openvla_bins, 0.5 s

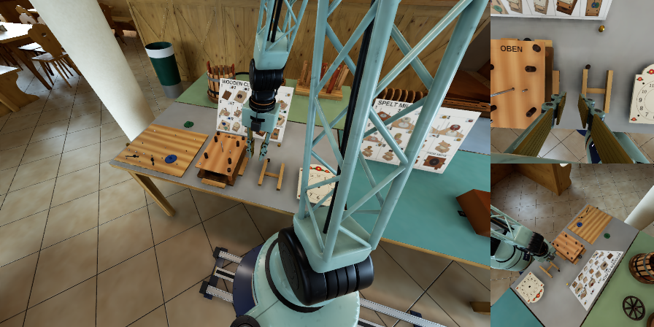R 51 -45 745, -2 65 76, 93 29 -22, 33. Base. Head -30 50. Camera 671, 0 -64 -77

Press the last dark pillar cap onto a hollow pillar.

179 115 183 128 147 152 48 128 128 128 128 128
